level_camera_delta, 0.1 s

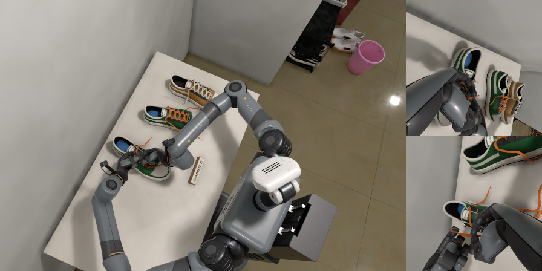R -127 1323 358, -92 27 -28, 4 78 63, 0, tips 17 39 108, 24 52 110, 6 45 64, -14 43 56. L -131 1282 373, 74 14 66, 43 -85 -31, 4, tips 17 -32 107, 25 -61 109, 6 -44 75, -13 -40 66. Base. Camera 1452, 10 93 34, 99 -11 0

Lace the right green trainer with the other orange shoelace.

R500500500500500499500t501507497i500493496m500500500r500500500 L493501488497501499499t500499500i500500500m500500500r500500500 B500500500
